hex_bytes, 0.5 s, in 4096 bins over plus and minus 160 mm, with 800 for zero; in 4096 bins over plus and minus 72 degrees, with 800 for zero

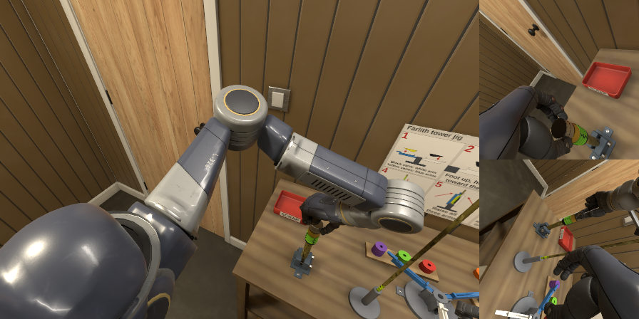R 421 450 82, 26 92 29, -74 0 67, 43, tips 15 18 124, 23 76 125, 6 76 125, -10 40 66, -22 39 60. L 202 474 315, 0 100 0, 56 0 -83, 24, tips 15 -26 124, 24 -65 125, 7 -65 125, -10 -43 56, -22 -41 51. Base. Camera 692, 0 63 78, 100 0 0

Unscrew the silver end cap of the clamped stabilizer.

8048027FB8008008008C78008008008008008008008008008008008008008008008007F87FF7FC805B26B167FC95285C81674B829809735842800800800800800800800800800
